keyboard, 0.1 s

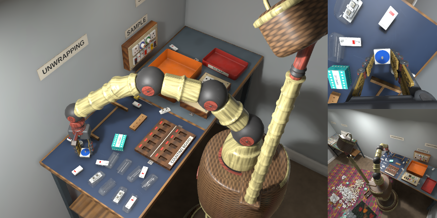R -381 1434 1004, 0 100 0, -100 0 6, 47. Base. Camera 1474, 0 75 66, 100 0 0

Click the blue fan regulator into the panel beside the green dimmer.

> d2 r22 w2 x9
